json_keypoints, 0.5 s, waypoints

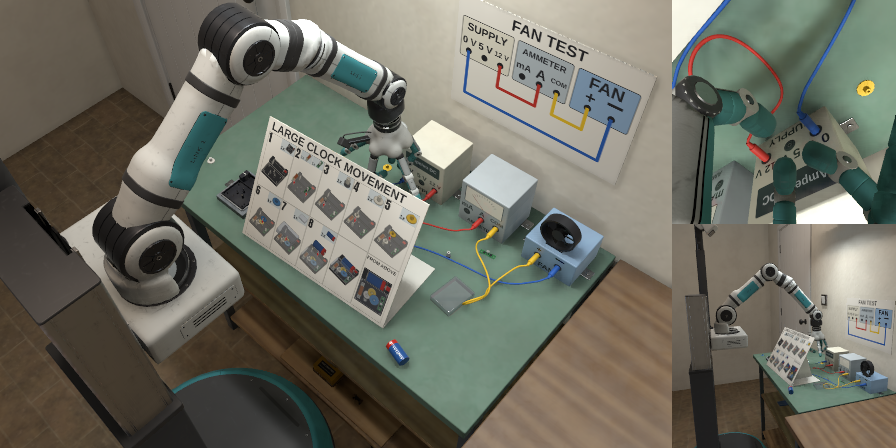R 642 -30 914, 6 -1 -100, 100 1 6, 29, tips 0 -23 133, 112 -37 129, 13 18 133, -13 19 133, -113 -37 129. Base. Camera -138 -749 2051, 40 48 -78, 71 -70 -6
{"arm": {"points": [634.8, -29.1, 1033.3, 617.8, -30.4, 912.0, 666.6, -29.9, 915.0], "thumb": [0.0, -22.7, 132.8], "index": [112.5, -36.7, 129.4], "middle": [12.8, 17.9, 132.7], "ring": [-12.8, 18.7, 133.0], "little": [-113.0, -36.9, 128.9]}, "base": [0.0, 0.0, 0.000]}

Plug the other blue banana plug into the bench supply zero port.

{"arm": {"points": [652.9, 24.0, 1105.4, 612.9, 21.7, 985.1, 694.8, 25.9, 985.7], "thumb": [0.0, -39.3, 142.5], "index": [112.7, -36.8, 129.1], "middle": [22.2, 30.9, 141.2], "ring": [-24.2, 33.9, 143.6], "little": [-112.9, -36.9, 129.0]}, "base": [-0.2, 0.0, 0.000]}
